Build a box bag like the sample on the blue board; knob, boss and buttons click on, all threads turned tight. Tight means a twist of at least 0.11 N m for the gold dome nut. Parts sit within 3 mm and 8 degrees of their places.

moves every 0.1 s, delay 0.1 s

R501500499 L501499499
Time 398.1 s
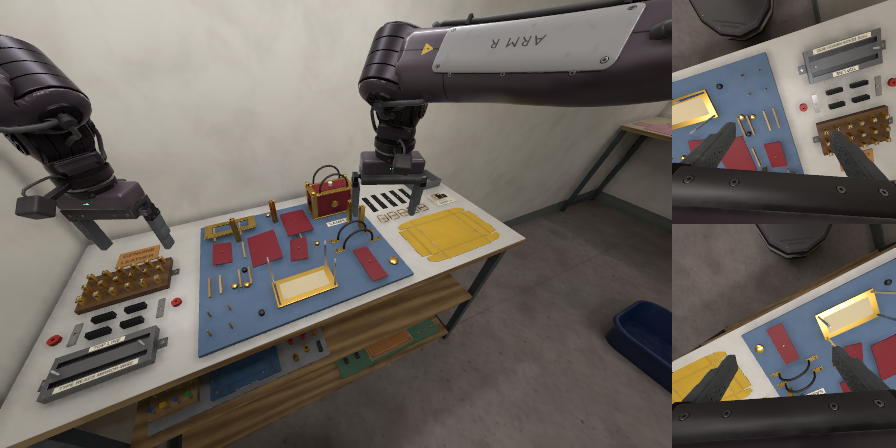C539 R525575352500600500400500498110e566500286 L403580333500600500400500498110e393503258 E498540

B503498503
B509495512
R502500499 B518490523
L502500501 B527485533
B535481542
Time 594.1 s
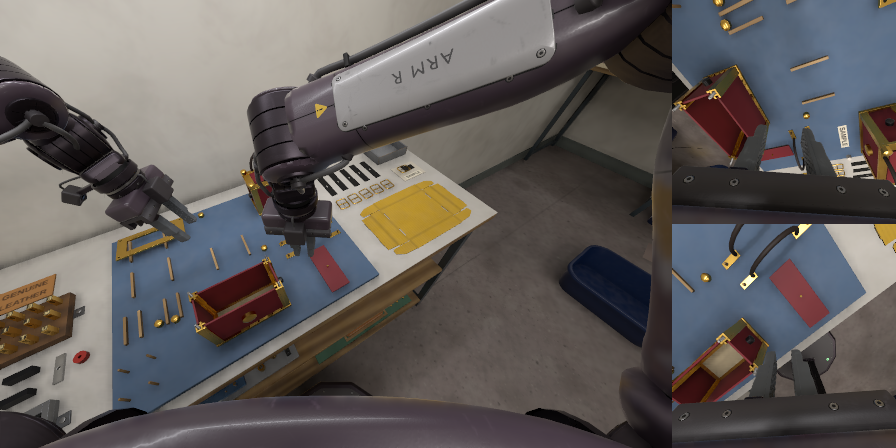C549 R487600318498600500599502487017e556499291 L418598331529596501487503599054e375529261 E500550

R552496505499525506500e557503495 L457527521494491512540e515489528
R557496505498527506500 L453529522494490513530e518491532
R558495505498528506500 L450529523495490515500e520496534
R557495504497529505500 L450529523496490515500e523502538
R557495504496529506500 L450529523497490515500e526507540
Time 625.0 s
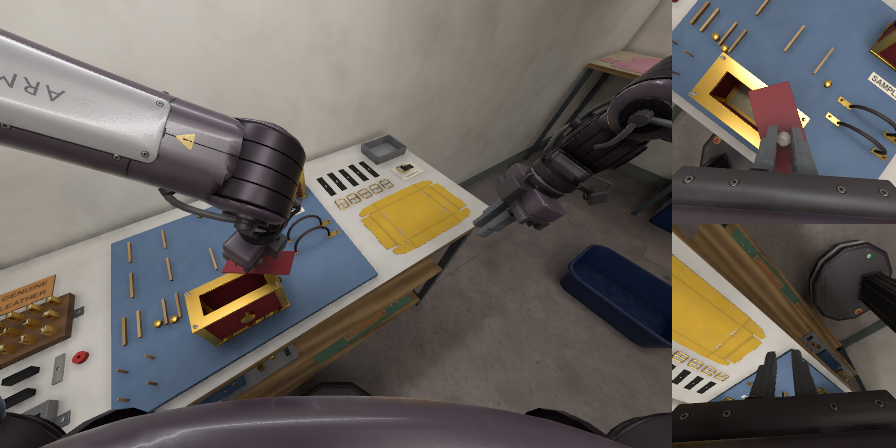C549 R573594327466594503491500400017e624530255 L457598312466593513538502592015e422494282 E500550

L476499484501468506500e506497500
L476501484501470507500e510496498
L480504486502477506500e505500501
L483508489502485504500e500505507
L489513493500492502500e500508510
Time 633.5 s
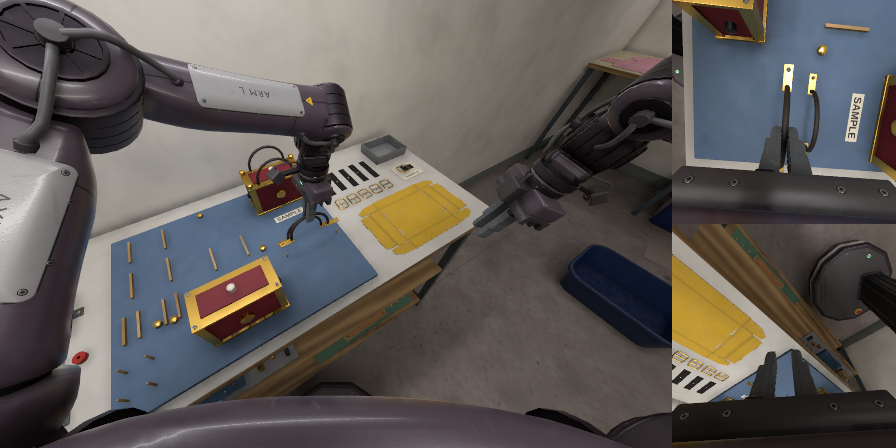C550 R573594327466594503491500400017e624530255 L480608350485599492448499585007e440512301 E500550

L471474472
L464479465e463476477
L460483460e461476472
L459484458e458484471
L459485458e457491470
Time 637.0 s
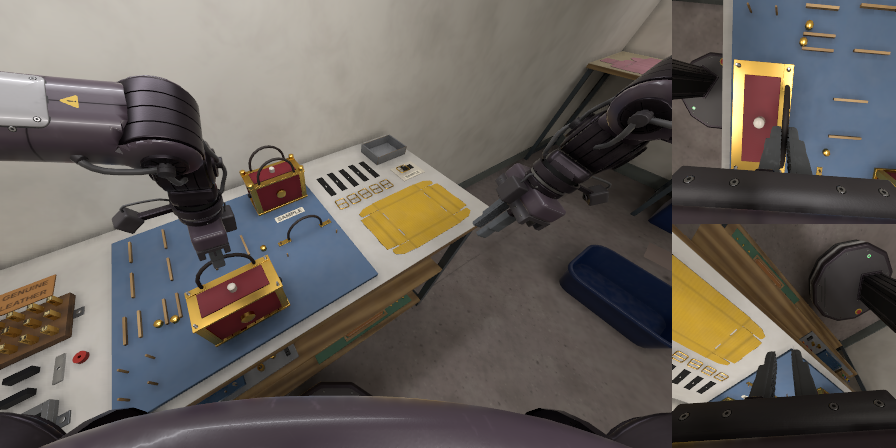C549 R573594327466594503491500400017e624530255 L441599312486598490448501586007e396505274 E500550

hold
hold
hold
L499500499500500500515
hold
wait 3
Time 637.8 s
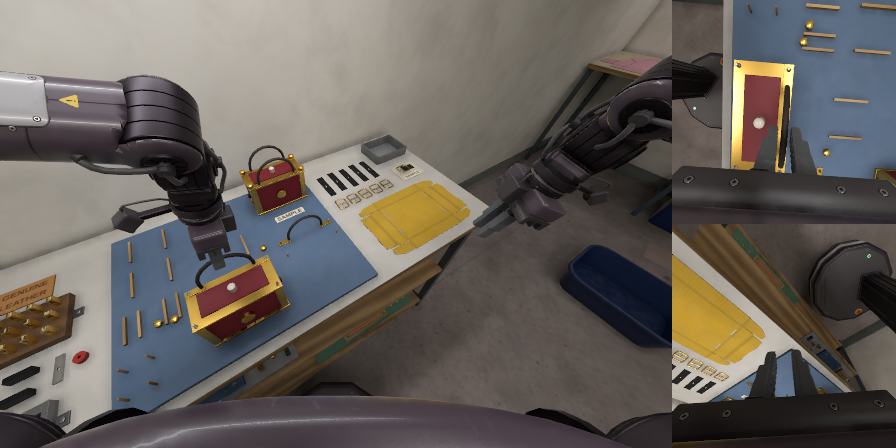C549 R573594327466594503491500400017e624530255 L441599312486598490448501586022e396505274 E500550

hold
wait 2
L500493499
L502487501500500500506
L505482505
L510481511
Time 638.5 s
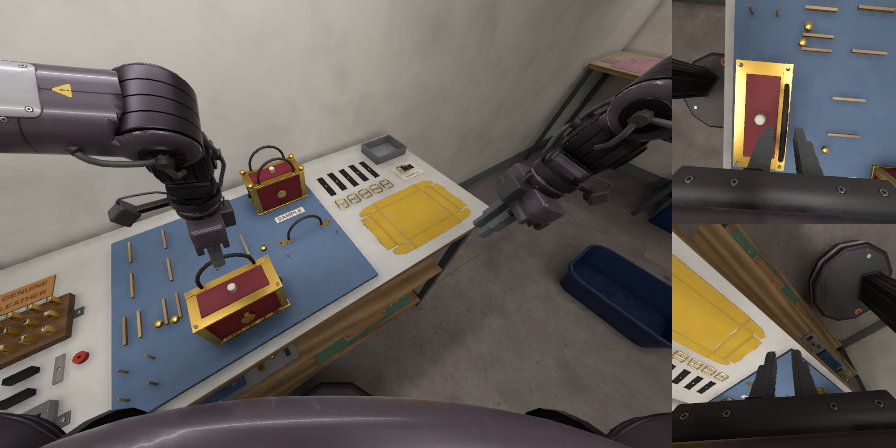C549 R573594327466594503491500400017e624530255 L442594313486598490448501586022e397503274 E500550

L518492523
L524507535
L528515543501500500500e540503535
L530518545e544507535
L531518545e546513534
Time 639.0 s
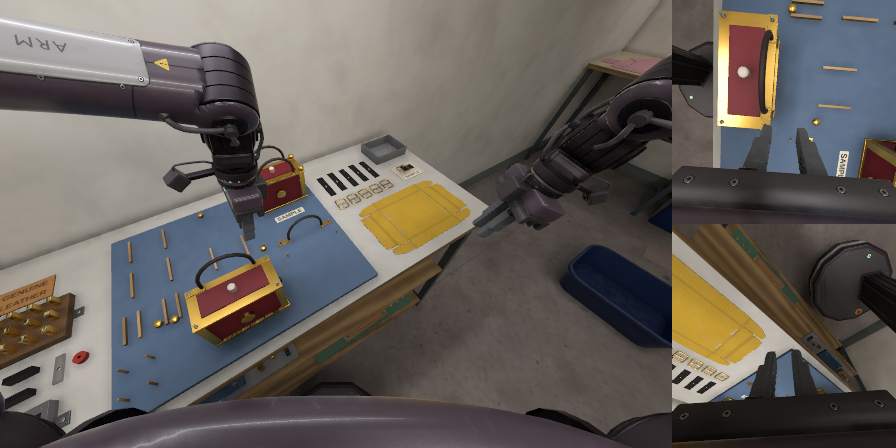C550 R573595327466594503491500400017e624530255 L456598332485598490448501586028e416503288 E500550

L531518544e548517531
L530519544
L529519545501500500500
L527521542
L523523536
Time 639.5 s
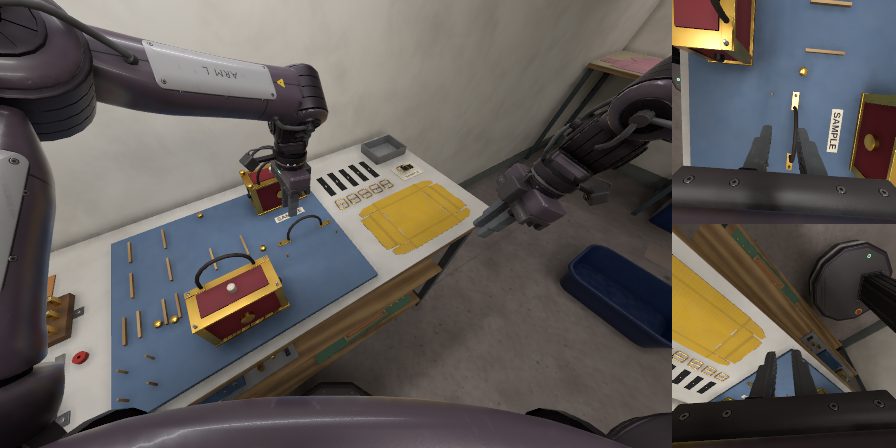C550 R573594327466594503491500400017e624530255 L473608357485598490448501586028e443515303 E500550

L513524521
L503523507
L498514500
hold
hold
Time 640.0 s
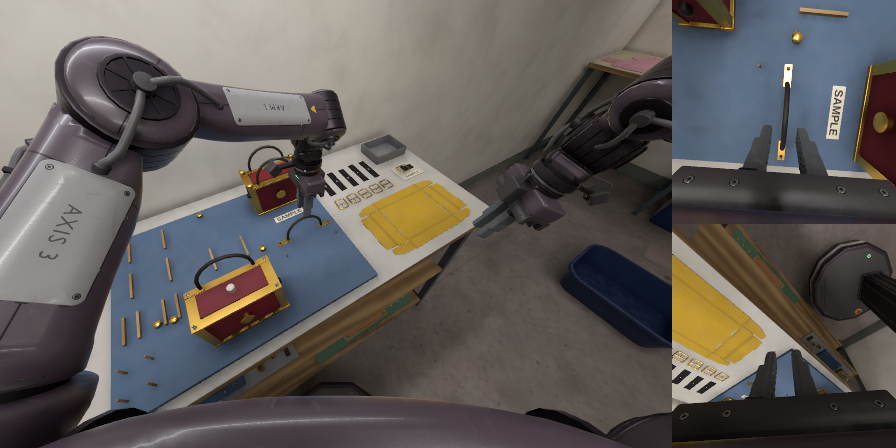C550 R573594327466594503491500400017e624530255 L477618363485598491448500586028e450524306 E500550

hold
hold
hold
L498502498
L497505498
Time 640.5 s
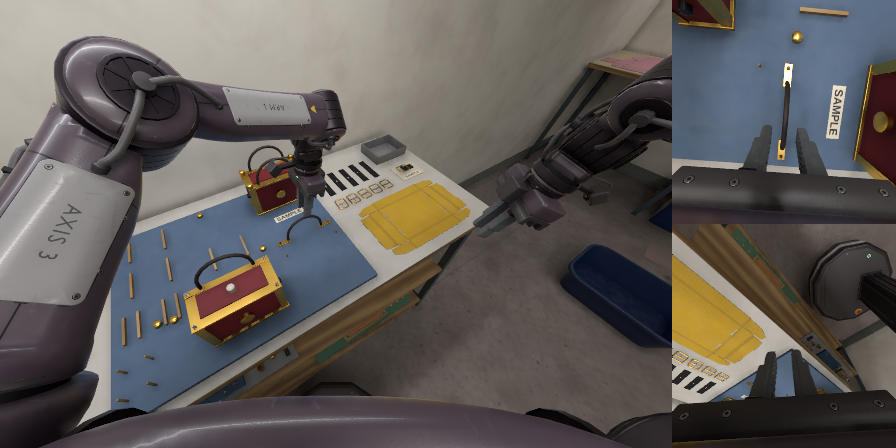C550 R573594327466594503491500400017e624530255 L477618363485598491448500586028e450524306 E500550

L497510498
L496514498
L496516497
L496516497
L497511498
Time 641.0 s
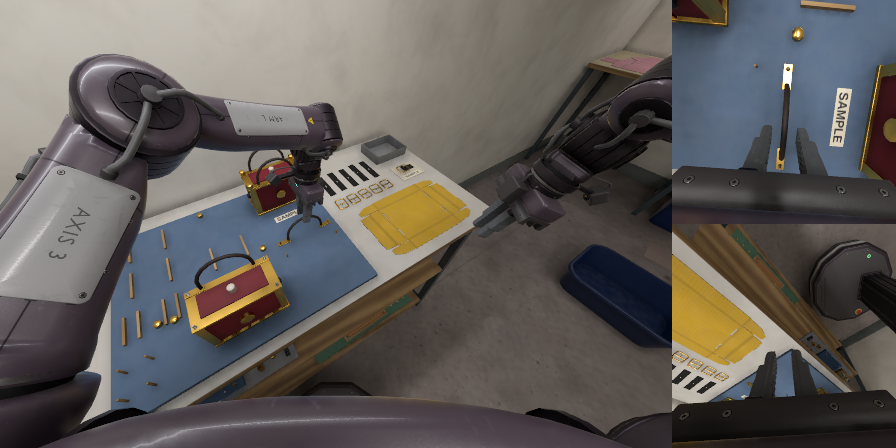C550 R573594327466594503491500400017e624530255 L475626363485598491448500586028e449528308 E500550

L497506498
L498502498
hold
hold
L499499499501500500472
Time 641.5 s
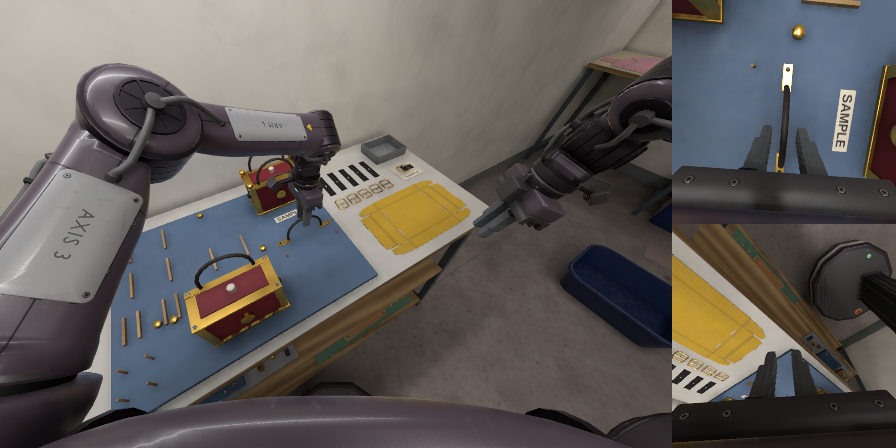C550 R573594327466594503491500400017e624530255 L475627363485598491448500586028e448529308 E500550

hold
hold
hold
hold
hold
hold
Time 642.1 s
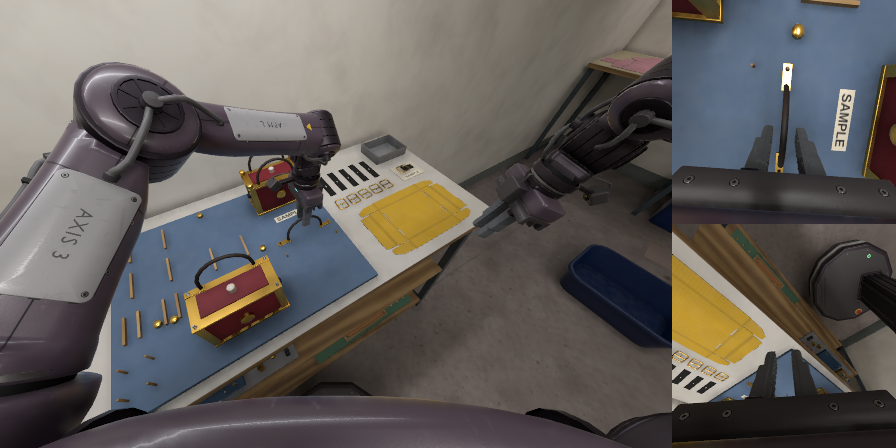C550 R573594327466594503491500400017e624530255 L475627363485599492448500586018e448529308 E500550

hold
hold
hold
L498495498
L498488498
L499478498
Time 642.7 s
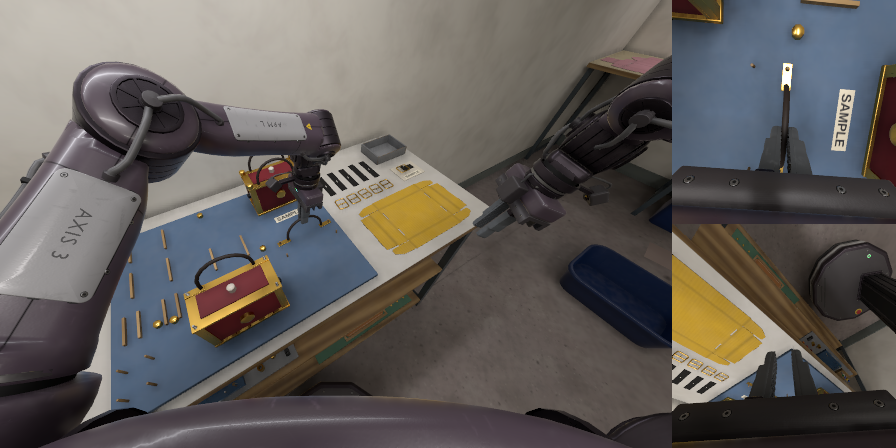C550 R573594327466594503491500400017e624530255 L475627363485599492448499586007e448528308 E500550

L499470497
L497463493
L495460488
L493459483
L492457480e491472485
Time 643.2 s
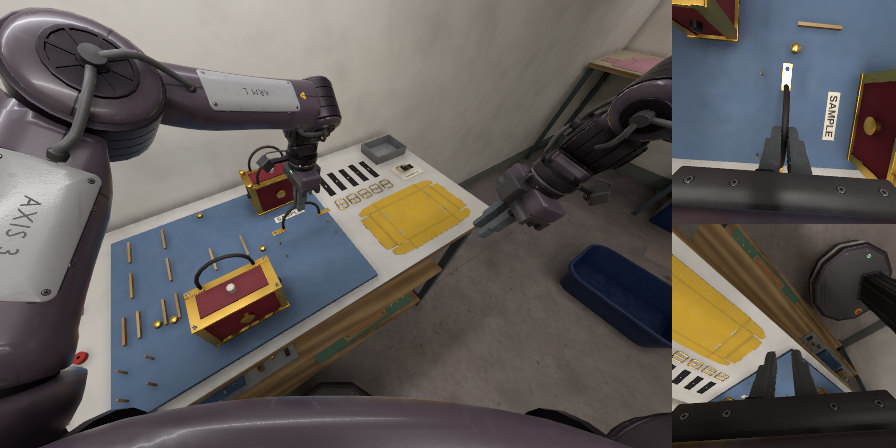C550 R573594327466594503491500400017e624530255 L474607359485599492448499586007e443515303 E500550

L491457478e494468481
L491457477e496467477
L491457476e497469476
L491458475e498471474
L489465471e493473472
